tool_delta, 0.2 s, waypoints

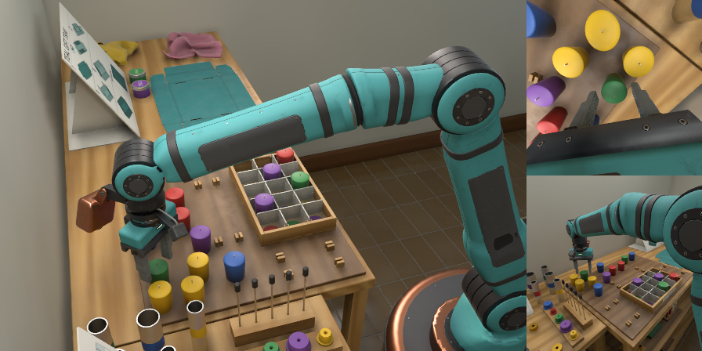R -214 761 734, 0 100 0, -47 0 -89, 57. Camera 827, -1 60 80, 100 1 0

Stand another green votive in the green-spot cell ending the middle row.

R500500507500500500500
